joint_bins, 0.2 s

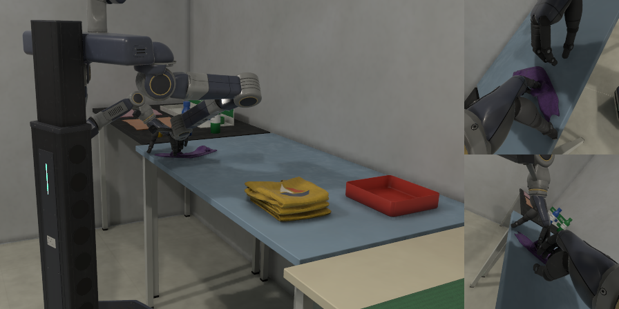R joints 27 82 -128 111 -17 -40 107, 419 52 48, 28 32 -91, 61 67 42, 20, tips 15 29 124, 21 64 125, 4 65 125, -13 65 122, -28 67 109. L joints 55 26 -59 100 49 -84 -40, 457 163 18, 0 0 -100, -59 81 0, 96, tips 15 11 123, 21 -107 124, 4 -114 123, -13 -105 122, -28 -102 103. Torso joints 547. Base. Camera -1016 -1417 564, 75 61 -25, 64 -77 2

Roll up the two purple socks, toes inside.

128 128 128 128 128 128 128 54 128 128 128 128 128 128 128 128 128 128 128 128 128 128 128 136 124 128 131 128 124 122 255 128 128 128 128 128 128 128 132 128 128 128 128 128 128 128 128 128 128 128
